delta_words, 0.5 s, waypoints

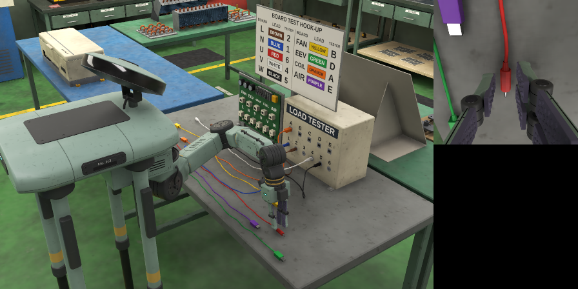R 190 1011 1262, 10 98 -16, 85 0 53, 22. Base. Camera 1900, -1 49 87, 100 2 0

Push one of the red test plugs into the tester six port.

R down 18 ccw 1 close 22
